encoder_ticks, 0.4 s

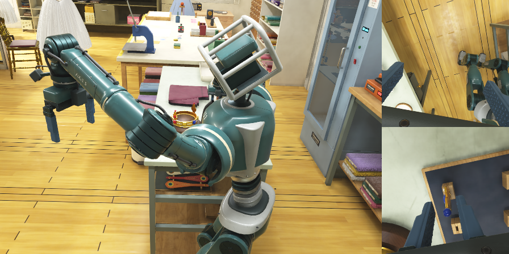R joints 74 79 -82 53 95 -80 34, 393 -673 78, 5 3 -100, -87 -49 -6, 30. L joints 4 128 21 87 130 -112 11, 328 433 458, 0 0 -100, 0 -100 0, 110. Torso joints 421. Base. Camera -269 930 870, 40 -78 -48, -88 -48 5
2885,2949,1117,2653,3132,1137,2430,30,2091,3501,2283,3038,3523,777,2172,110,421,0,0,2048

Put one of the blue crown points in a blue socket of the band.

2871,2932,1057,2630,3177,1198,2416,30,2092,3500,2282,3041,3522,778,2174,110,422,0,0,2048
